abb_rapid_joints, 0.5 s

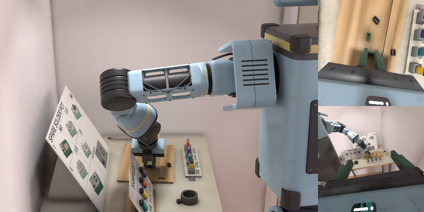R joints 7 14 13 143 -85 85 -38, 278 -126 351, 20 97 -10, 98 -19 7, 110. L joints 70 84 -110 111 45 -25 -141, 337 450 25, 43 -11 -90, -25 -97 0, 19. Torso joints 520. Base. Camera -1276 701 955, 90 -16 -40, -17 -99 1
T_ROB_R: MoveAbsJ [7.4,13.6,12.8,142.8,-84.6,85.1,-37.8], vmax, fine, tool0;
T_ROB_R: g_MoveTo 110.0;
T_ROB_L: MoveAbsJ [70.0,84.5,-110.0,110.7,44.8,-25.3,-140.8], vmax, fine, tool0;
T_ROB_L: g_MoveTo 18.8;
Set_torso [519.8];
Set_base [0.0,0.0,0.0];

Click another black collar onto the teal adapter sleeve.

T_ROB_L: MoveAbsJ [71.3,87.0,-107.2,117.4,41.6,-32.9,-131.5], vmax, fine, tool0;
T_ROB_L: g_MoveTo 10.3;
Set_base [0.0,-0.1,0.0];
